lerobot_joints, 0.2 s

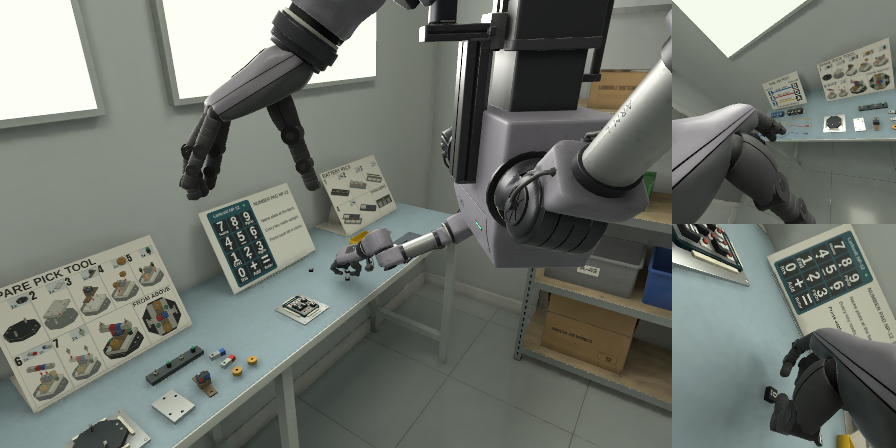R joints -29 35 98 -19 -40 45, 338 -534 24, 3 -38 -92, 96 -24 13, 10, tips 15 28 109, 22 64 110, 5 43 74, -11 40 66, -27 37 59. L joints 12 142 108 -45 52 -166, 411 317 631, 0 0 -100, -100 0 0, 96, tips 15 12 123, 26 -105 124, 5 -106 125, -16 -106 122, -40 -102 103. Torso joints 609. Base. Camera 306 742 759, 5 -92 -39, -100 -4 -3
{"right_j1.pos": -28.8, "right_j2.pos": 34.6, "right_j3.pos": 98.5, "right_j4.pos": -18.7, "right_j5.pos": -40.3, "right_j6.pos": 45.4, "right_grip.pos": 11, "right_thumb_x.pos": 14.9, "right_thumb_y.pos": 28.4, "right_thumb_z.pos": 108.7, "right_index_x.pos": 22.5, "right_index_y.pos": 64.4, "right_index_z.pos": 109.8, "right_middle_x.pos": 5.0, "right_middle_y.pos": 43.1, "right_middle_z.pos": 73.9, "right_ring_x.pos": -11.3, "right_ring_y.pos": 40.0, "right_ring_z.pos": 66.0, "right_little_x.pos": -27.0, "right_little_y.pos": 37.4, "right_little_z.pos": 59.5, "left_j1.pos": 12.4, "left_j2.pos": 142.0, "left_j3.pos": 108.3, "left_j4.pos": -45.5, "left_j5.pos": 51.6, "left_j6.pos": -165.7, "left_grip.pos": 100, "left_thumb_x.pos": 15.0, "left_thumb_y.pos": 12.0, "left_thumb_z.pos": 123.1, "left_index_x.pos": 25.9, "left_index_y.pos": -105.4, "left_index_z.pos": 124.4, "left_middle_x.pos": 5.0, "left_middle_y.pos": -106.2, "left_middle_z.pos": 125.3, "left_ring_x.pos": -16.1, "left_ring_y.pos": -106.4, "left_ring_z.pos": 121.7, "left_little_x.pos": -39.7, "left_little_y.pos": -102.1, "left_little_z.pos": 103.2, "t1.pos": 609.1, "forward.pos": 0.0, "left.pos": 0.0, "turn_left.pos": 0.0}

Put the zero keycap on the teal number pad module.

{"right_j1.pos": -28.3, "right_j2.pos": 33.5, "right_j3.pos": 94.9, "right_j4.pos": -21.6, "right_j5.pos": -37.2, "right_j6.pos": 46.1, "right_grip.pos": 11, "right_thumb_x.pos": 15.0, "right_thumb_y.pos": 28.3, "right_thumb_z.pos": 108.7, "right_index_x.pos": 22.1, "right_index_y.pos": 64.6, "right_index_z.pos": 109.9, "right_middle_x.pos": 5.0, "right_middle_y.pos": 43.1, "right_middle_z.pos": 74.0, "right_ring_x.pos": -11.3, "right_ring_y.pos": 39.8, "right_ring_z.pos": 65.8, "right_little_x.pos": -27.3, "right_little_y.pos": 37.4, "right_little_z.pos": 59.6, "left_j1.pos": 12.4, "left_j2.pos": 142.1, "left_j3.pos": 108.3, "left_j4.pos": -45.5, "left_j5.pos": 51.6, "left_j6.pos": -165.7, "left_grip.pos": 100, "left_thumb_x.pos": 15.0, "left_thumb_y.pos": 11.9, "left_thumb_z.pos": 123.1, "left_index_x.pos": 25.9, "left_index_y.pos": -105.4, "left_index_z.pos": 124.4, "left_middle_x.pos": 5.0, "left_middle_y.pos": -106.2, "left_middle_z.pos": 125.3, "left_ring_x.pos": -16.1, "left_ring_y.pos": -106.4, "left_ring_z.pos": 121.6, "left_little_x.pos": -39.7, "left_little_y.pos": -102.0, "left_little_z.pos": 103.2, "t1.pos": 609.1, "forward.pos": 0.0, "left.pos": 0.0, "turn_left.pos": 0.0}
